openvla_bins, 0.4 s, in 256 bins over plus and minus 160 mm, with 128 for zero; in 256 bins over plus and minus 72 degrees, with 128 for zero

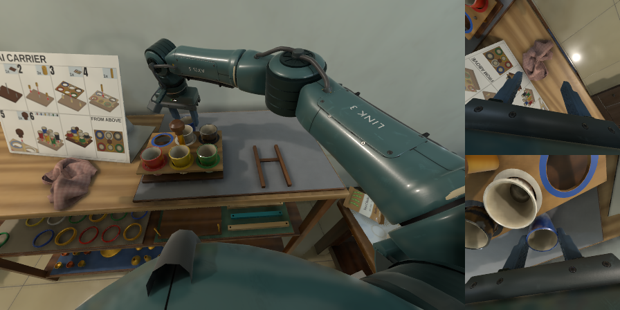R -151 -113 575, 4 53 85, -98 -15 14, 51. L -458 -44 286, 3 60 80, -73 56 -39, 70. Base. Head -14 46. Camera 1211, 0 -70 -72

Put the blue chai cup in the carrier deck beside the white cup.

128 103 102 128 128 128 96 128 128 128 128 128 128 163 128 128 128 128 128
